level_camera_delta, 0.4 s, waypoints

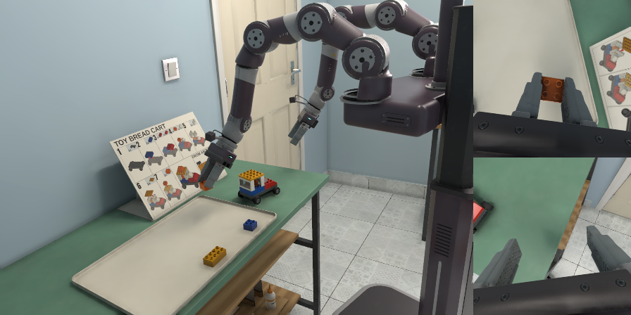R 192 479 1451, -58 82 -1, 5 5 100, 94. L -141 480 1086, -55 76 -34, -59 -8 80, 30. Base. Camera 611, -3 35 94, 100 9 0

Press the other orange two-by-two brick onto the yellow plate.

R500500500500500500500 L586492579497495497470 B500500500
